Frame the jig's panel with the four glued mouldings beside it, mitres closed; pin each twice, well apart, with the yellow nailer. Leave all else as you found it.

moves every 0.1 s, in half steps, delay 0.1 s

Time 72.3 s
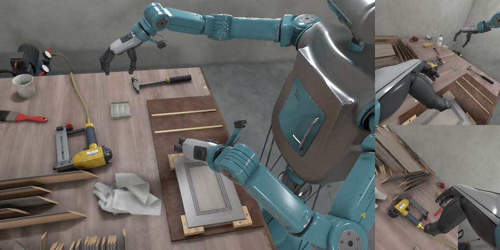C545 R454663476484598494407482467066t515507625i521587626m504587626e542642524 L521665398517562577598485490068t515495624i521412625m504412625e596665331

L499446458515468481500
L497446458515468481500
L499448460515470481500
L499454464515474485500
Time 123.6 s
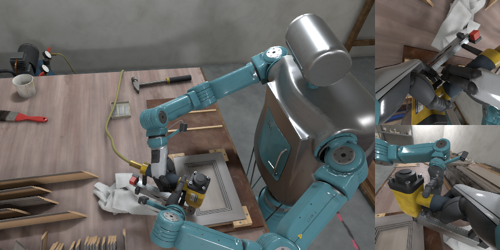C545 R506712394552583482463503407000t513544622i517553623m505551621e529691482 L512709391531500595503400499058t515496624i521424625m504423625e570693333

Lt501471497i500510498m500501499
Lt502461494i499519496m500509498
Lt502463493m500508498
Lt502460490i500517495m500511498
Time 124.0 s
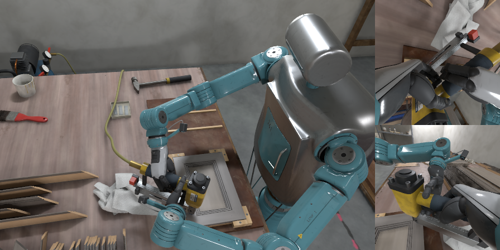C545 R506712394552583482463503407000t513544622i517553623m505552622e529691482 L512708391531499595503400498048t516490624i521430624m504424624e570693333

Li500516495
hold
Lt502464491i499513496m500502500
Lt501467492i499511497m500501500
Lt501471494i500508498m500500501
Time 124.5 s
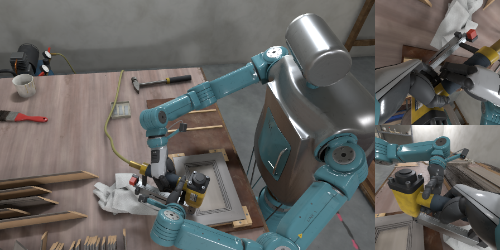C545 R506712394553583482463503407000t513544622i517553623m505552622e529691482 L512708391531499595504400498039t516487624i521434624m504432623e570693333

Rt505522490i502482492 Lt500476496i500506499m500499501
L502512496t500482497i500504499m500499500
R502494498 L502506496t500492499i500502499
R504490498 L500498496t500499500i500501499m500501499
R506482498 L500486496t501499500i500500499m500500499
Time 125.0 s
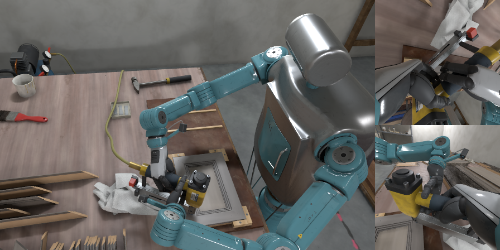C545 R506712394552583482463504407000t514545622i522552623m505552622e529691481 L512708391531500595503400499043t515489624i521432624m504431624e570693333

R506478500 L502478498t501499500i499500500m500499500
R501472510 L500470506t501498500i500499500m500499500
R496468524 L494468522t501501500i500496500m500495500
R488472553 L486474553t500505500i500487501m500487501
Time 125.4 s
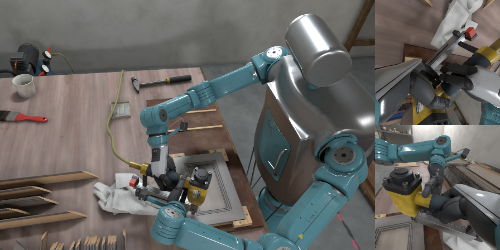C545 R506709394552584483463504407000t514545622i522552623m505552622e528690482 L512705391531500595503400499049t516492624i520428624m504428624e569692333

R482482581e491504566 L482486581t500504500i501485501m500484501
R477488597498498500500e494508578 L481494595t499501500m500489501
R477492599e497508574 L481496597t499497500i501496500m500497500
R479492597e501508570 L481498597i500501500m500501500
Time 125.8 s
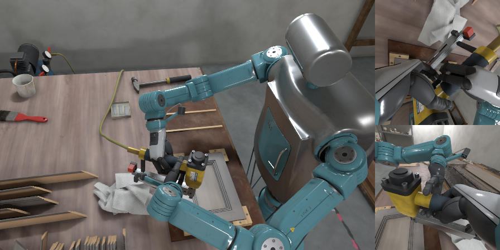C545 R503706409552584482463503407000t514545622i522551623m505552622e527691494 L509701406532500595503400499067t516496624i521414625m504413625e564692340

R479492597t505522490m500497499e503504568 L481498597t500497500
R479494599e507502565 L479500597
R477496597500498498500e508500561 L481502595
R480498583e510500551 L484504581
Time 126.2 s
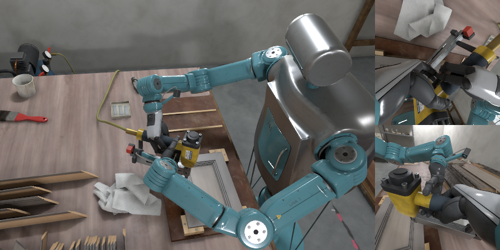C545 R499706430552584482464503407000t514545622i522551623m504551622e528693509 L505701427532500595503400499063t515492624i521415625m504414625e556692352

R486502563e509500539 L488508563
R491508537e508502523 L491512537
R497514516500498500500e505506510 L499518516
R498516504t506523489e504506504 L500522502
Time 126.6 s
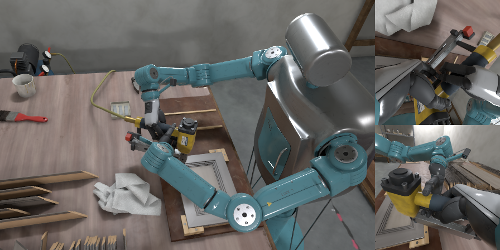C545 R497708444552584482464503407000t514544622i522551623m504551622e530693517 L503702441532500595503400499063t515492624i521415625m504414625e552691361

R498512500e502504500 L500520500
R496504500e502500498 L498520500
R496502500e500498496 L498524502
L500518500
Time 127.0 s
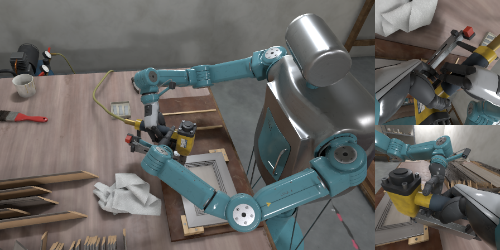C545 R496712444552584483465503406000t514545622i522551623m504551622e531695517 L502707441531500595503400499063t515492624i521415625m504414625e553693362

L502510500
Lt500494500
Lt499492500
Lt499491500
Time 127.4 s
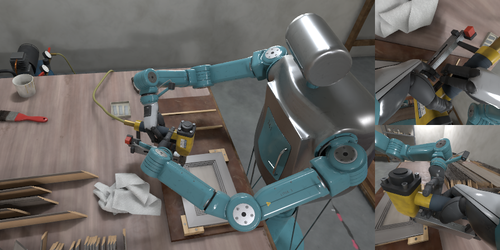C545 R496712444552583483465503406000t514545622i522551623m504551622e531695517 L502709441531499595503400498068t516497624i521415625m504414625e553693363

Lt499490500
Lt499489500
Lt499488500
Rt507523489i497483491
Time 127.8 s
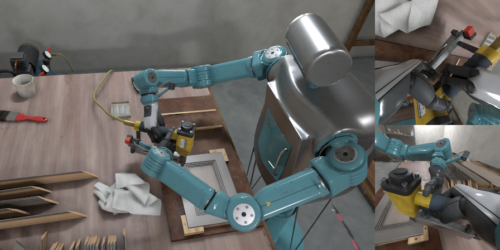C545 R496712444552583483465503406000t514545622i522551623m504551622e531695517 L502709441531499595503400498067t515496624i521415625m504414625e553693363

Lt500487500
Lt500487500
L500506500t500494501i500504500m500504501
R498496500 L500508500t500497500i500509500m500509500
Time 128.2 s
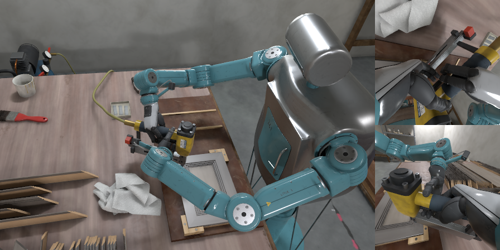C545 R496712444552583483465503406000t514544622i521551622m504551622e531695517 L502709441531499595503400498066t515495624i521415625m504414625e553693363

R498498500 L502510500t500498500i500512500m500512500
R500498500 L502510500t500496500i500499500m500499500
R500498500 Lt500485500i500502499m500499499
Lt501472498i500508498m500501498
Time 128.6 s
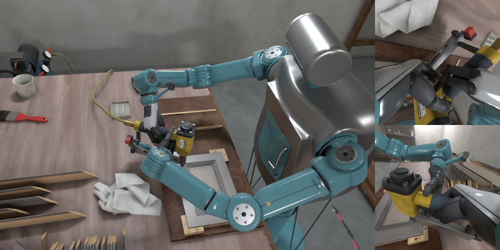C545 R496713444552583482465502406000t514544622i521551622m504551622e531695517 L502710441531499595503400498060t516499624i521424626m504424625e553694363

Lt502459494i499519496m500509497
Lt502461494
Lt502459491i499517496m500511499
hold
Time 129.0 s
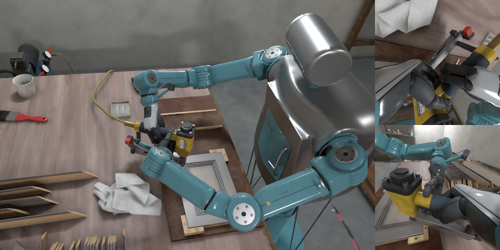C545 R496713445553583482465503406000t514544622i521551622m504551622e531695517 L502709442531499595503400498047t515491624i521430624m504427623e553693363

hold
Rt509523489 Lm500502500
hold
Lt502464492i500512497
Lt502466493i501510497m500500499
Lt502469494i501509498
Lt501471495i501508498m500499500
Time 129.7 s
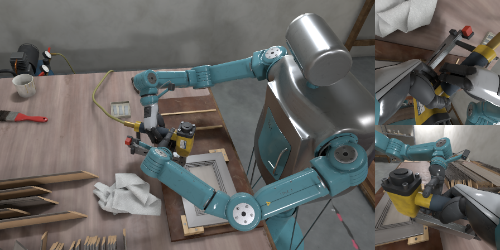C545 R496713444553583482465502406000t514544622i521551622m504551622e531695517 L502709442531499595503400497043t515490624i520432624m504432623e553693363

Lt501474496i500507498
L500508498t500488499i500503499
R500490500 L502500498t500499500i500501500
R500484500 L502490498t500501500i500499500m500500499
R500480500 L502480498m500499500
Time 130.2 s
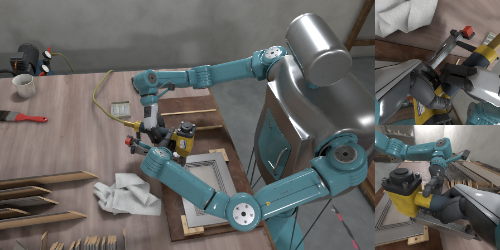C545 R496713444553583482465502406000t514544622i521551622m504551622e531695517 L502709441531499595503400498048t515493624i521430624m504430623e553693363

R500472500 L502468500t500499500i500499500m500498500
R498460502 L500458500t500501500i500498500m500497500
R500462502 L497462488t500504500i500487501m500487501
R500476500 L494478472t500507500i499480500m500481501
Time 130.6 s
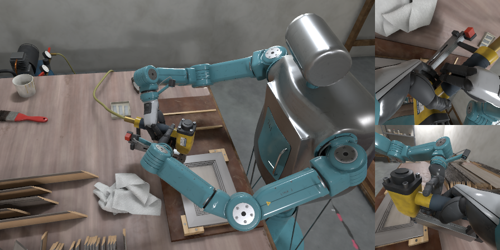C545 R496708444552584483465503406000t514544622i521551622m504551622e530693517 L502703441531500595503400499052t515494624i521427625m504426624e552691362

R500482500 L484488447t500503500i499479499m500480501
R498476500 L477486424i500491500m500492501e498472472
R484470505498506502500 L478478408498500500500t500498500i501500500
R461464509494514506500 L483474399496498502500m500503500
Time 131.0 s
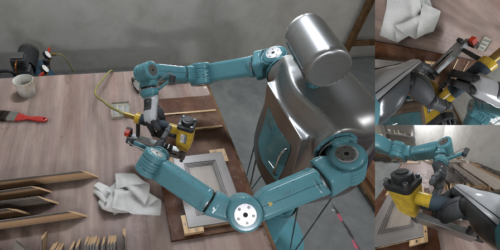C545 R496704445552584483465503406000t514544622i521551622m504551622e529691517 L498699431531500595503400499078t515498624i520405625m504406625e552687358

R439456516491524509500 L505464400488492505500i500503500
R424450521489528511500 L533456406479484507500
R420450522487530511500 L556450414473480508500
R418454522487530513500 L566448420471478510500
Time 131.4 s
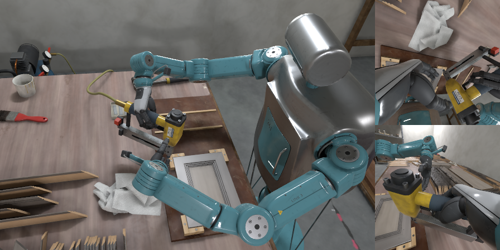C545 R484697447544585471451496413000t514544622i521551622m504551622e527687518 L499692410525509596506400508073t515497624i521409625m504409625e556682345

R418464522489530513500 L569446427471480510500
R418468520489532513500 L569446429471480508500
R420476520487532513500t509524488 L563452436473480508500
R420480520487532513500 L554460446477484506500
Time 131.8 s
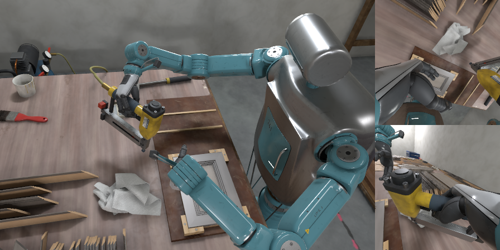C545 R466690451528586456434484426000t514544622i521551622m504551622e526683518 L511682394508530595510405529073t515497624i521409625m504409625e568677327

R420484520489530513500 L541470461484488505500
R418488520489530515500 L528478472488492503500
R421490518489532515500 L515488485
R421492518489532513500 L506494494496500500500
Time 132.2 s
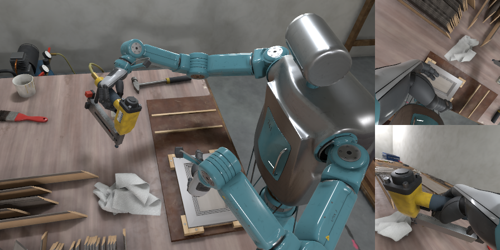C545 R449688455509583445422472444000t515544622i521551622m504551622e525682517 L520676384497543590510410543073t515497624i521409625m504409625e576671320

R429490517489528513500
R441490514491524511500 L502500500
R455490511493518510500
R470490506495514508500
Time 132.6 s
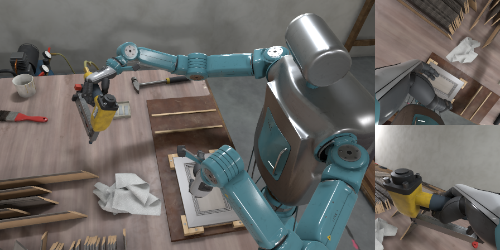C545 R433688459491579440415462463000t515544622i521551622m504551622e524680513 L520675384497544590510411545073t515497624i521409625m504409625e576671320

R484490503496508506500
R494492502
hold
hold
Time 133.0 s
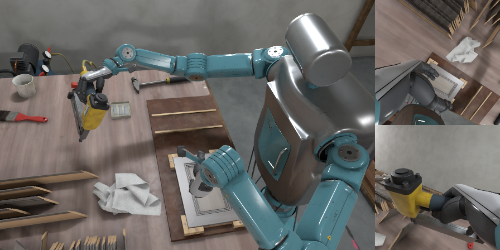C545 R428688460484577438414458469000t515544622i521551622m504551622e523679511 L520675384497544590510411544073t515497624i521409625m504409625e576671320

hold
hold
hold
hold
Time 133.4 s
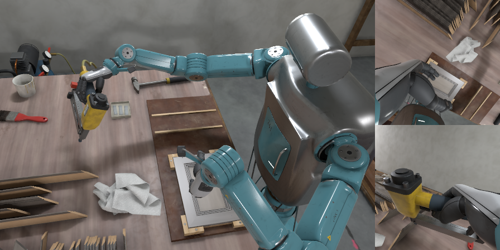C545 R428687460484577438415458469000t515544622i521551622m504551622e523679511 L520675384497544590510411544073t515497624i521409625m504409625e576671320

hold
hold
hold
hold
R502502502e498508504 L502508500e502506496
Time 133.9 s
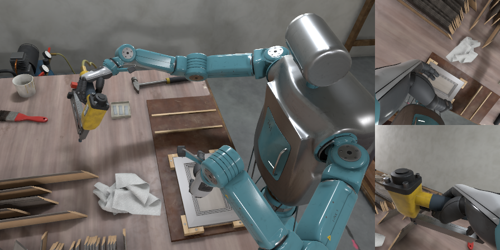C545 R428687460484577438415458469000t515544622i521551622m504551622e523679511 L520675384497544590510411544073t515497624i521409625m504409625e576671320

R500518502e496532500 L500524500e496524496
R500538500e494558498 L498540498e492548497
R498548500500500498500e492568495 L498552498502500498500e490558495
R500550500e492572497 L500554500e492558493
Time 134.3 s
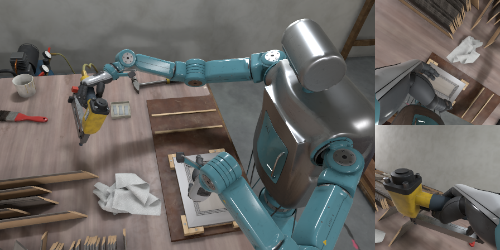C545 R427694460484577439414458470000t515544622i521551622m504551622e523686511 L520682384497544590510411544073t515497624i521409625m504409625e576676319

R502544502e492572501 L502550500e492556493
R504538502e494570504 L504546500e490554493
R504534502500500502500e492566503 L504542500e490550493
R504522502e492560503 L504532500500500502500e488542493
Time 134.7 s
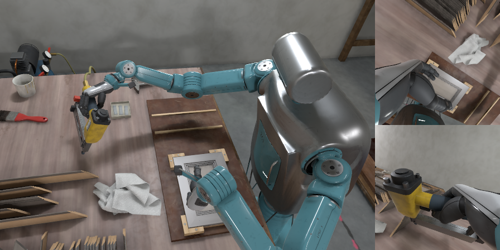C545 R427705460484578439414459469000t515544622i521551622m504551622e521701511 L520693384497544590510411544073t515497624i521409625m504409625e574688318

R504504502e490542501 L506516500e488528495
R504492502e498518500 L506502500
hold
hold
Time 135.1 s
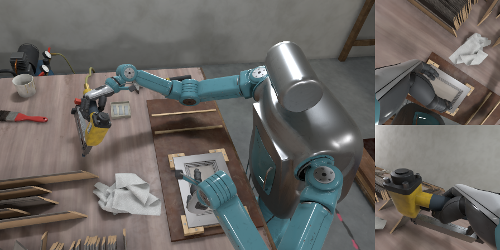C545 R428708460484577439415458470000t515544622i521551622m504551622e520711511 L520696384496544590510411544073t515497624i521409625m504409625e572694316

hold
hold
hold
R492496495498500504500
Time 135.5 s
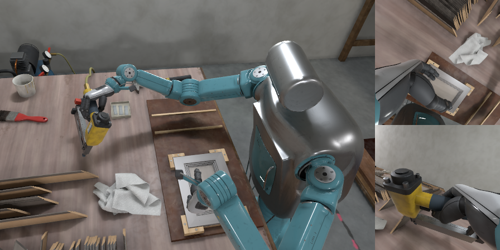C545 R428708460484577439414458469000t515544622i521551622m504551622e520711511 L520696384497544590510411544073t515497624i521409625m504409625e572694316

R477500490497500508500
R463506487495500512500
R459510485493500516500
R459518485495500516500
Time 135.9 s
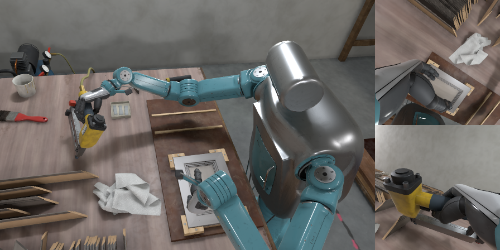C545 R422710458479575437417452470000t515544622i521551622m504551622e518709507 L520696384497544590510411544073t515497624i521409625m504409625e572694316

R465526485495502512500
R488536493497502508500
R510540505
R527540514
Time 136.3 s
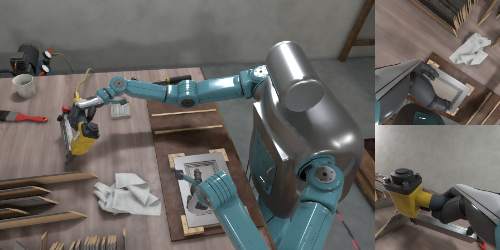C545 R416717456474572435421446472000t515544622i521551622m504551622e517706502 L520696384497544590510411544073t515497624i521409625m504409625e572694316

R535534517500500500500
R539534515502502496500
R537534513506502494500
R533542510509502493500t510524488
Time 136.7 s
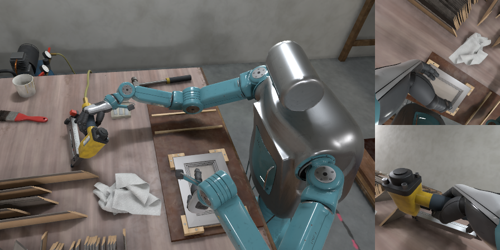C545 R423725459473573437420446473000t515544622i521551622m504551622e523718506 L520696384497544590510411544073t515497624i521409625m504409625e572694316

R524548508509502489500m500497499
R510554503511500483500
R496552496514500479500t510525487
R485544489514500479500i498483491
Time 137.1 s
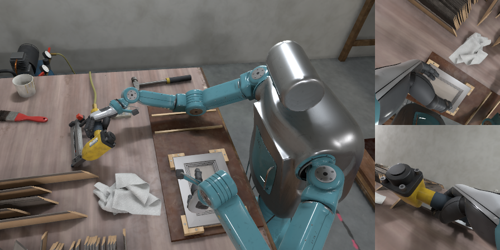C545 R427735461478578442416455471000t515545622i521550622m504551622e526723509 L520696384497544590510411544073t515497624i521409625m504409625e572694317

R479534486513500481500t505527486i498485493m500497498
R483522489513502487500
R489514491511502491500m501496498
R494506496507500492500m501495498
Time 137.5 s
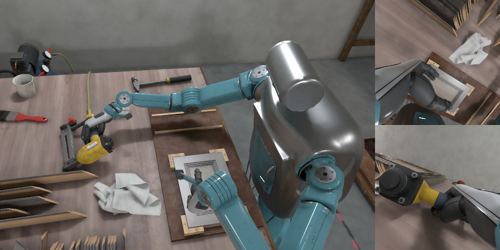C545 R424742459486584448411466469000t513547621i522550623m504552622e522716504 L520696384496544590510411544073t515497624i521409625m504409625e572694316

R496500498i497485492
hold
hold
hold
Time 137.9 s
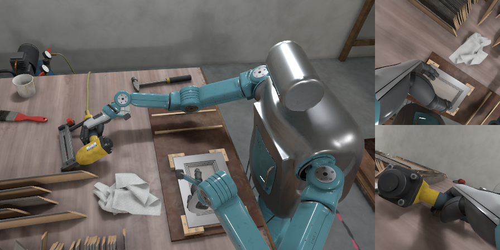C545 R423743459488585448411468469000t514547621i523550623m505552623e520714503 L520696384497544590510411544073t515497624i521409625m504409625e572694316

R500496500500500500500
hold
hold
hold
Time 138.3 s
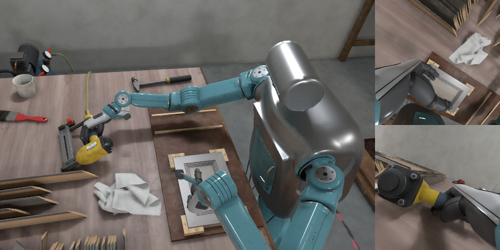C545 R423743459487584448411467469000t514547621i523550623m505552623e521715503 L520696384497544590510411544073t515497624i521409625m504409625e572694316

R500500498t504518491i497489494m500496498
Rt501505498i499497499m500499500
Rt500499500i501500500m500501500
Rt500499499i502502500m500502500
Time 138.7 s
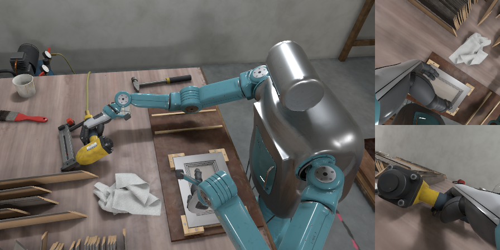C545 R423743459487584448411467469000t513545622i522551623m504552623e521715503 L520696384497544590510411544073t515497624i521409625m504409625e572694316

Rt500499499i501503500m500503500
Rt500499499i501504500m500504500
Rt501494500i501509501m500507501
Rt503486501i501517502m500514502
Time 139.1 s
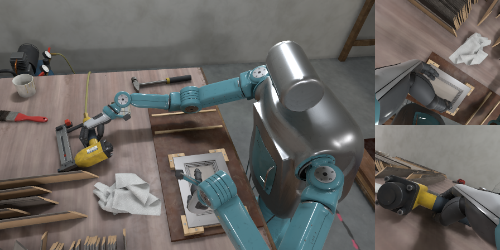C545 R423743459487584448411467469001t512539622i523553623m504555623e521714503 L520696384497544590510411544073t515497624i521409625m504409625e572694316

Rt504479501i498525502m500516502
Rt505474500i497530500m500520502
Rt502479500i498532498m500516501
Rt501483500i496528497
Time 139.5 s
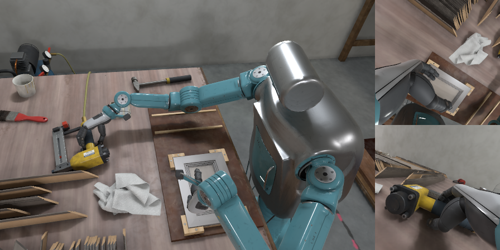C545 R423743459487585448411468469046t516515624i521578625m504575625e520714503 L520696384497544590510411544073t515497624i521409625m504409625e572694316

Rt499497500i499509499
Rt499504501i500492502
Rt498506501i502486503
Ri501489502
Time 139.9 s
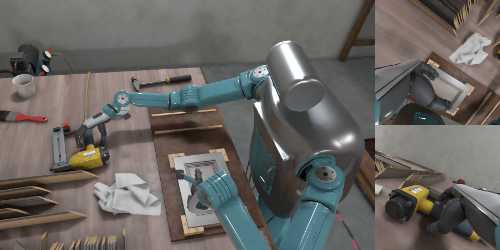C545 R423742459487585448411468469063t516508624i520591624m504582625e520714503 L520696384496544590510411544073t515497624i521409625m504409625e572694316

Rt498504500i501494501
hold
Ri500496500
Rt499500500i500495500
hold
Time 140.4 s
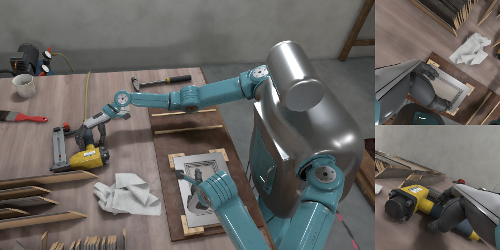C545 R423742459487585448411468469056t515513624i521585626m504582625e520714503 L520696384496544590510411544073t515497624i521409625m504409625e572694316

Rt499499500i500494500
hold
R502504500t499498500i500494500
R502502500t499496500i500495500m500502500
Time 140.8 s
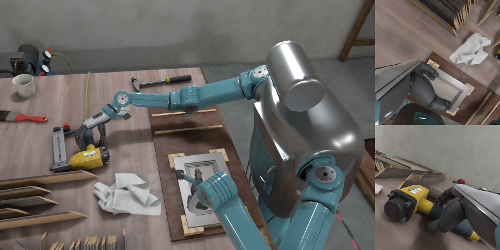C545 R423742459487585448411468469055t515513624i521584626m504582625e520714503 L520696384496544590510411544073t515497624i521409625m504409625e572694316

R503486510504500498500t499492500i500500499m500505500
R508466523t499491500m500505500
R518436535504500498500t500494500i500503500
R529422538506500498500t501499500i500504500
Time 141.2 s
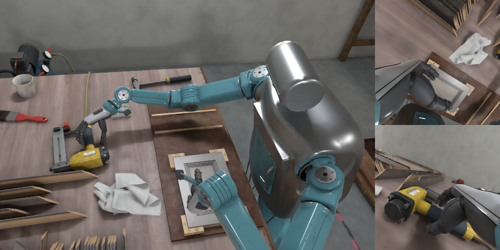C545 R424738462488586450410469468064t514506624i521583625m504586625e520714505 L520696384497544590510411544073t515497624i521409625m504409625e572694316

R544414535510500501500
R556416526514502501500i500502500
R565420519516504499500
R569422515516504499500
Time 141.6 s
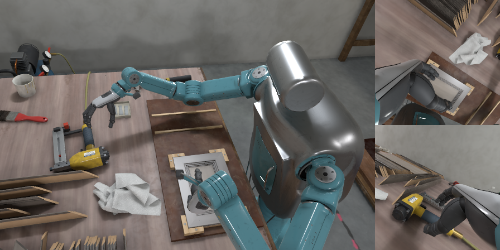C545 R434720469487590458410472467067t515506624i521587625m504587625e523716515 L520696384497543590510411544073t515497624i521409625m504409625e572694316

R565432513514504501500
R555444510512502501500
R542460505510502499500
R528470504508500499500
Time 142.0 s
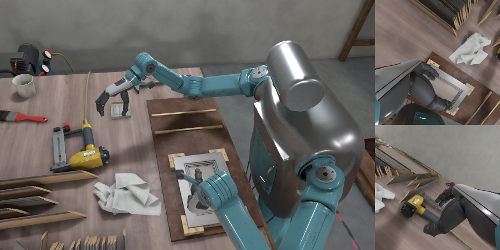C545 R447707471485593467409474468067t515506624i521587625m504587625e525714522 L520696384497543590510411544073t515497624i521409625m504409625e572694316

R516482501
R506492500500500500500
hold
hold
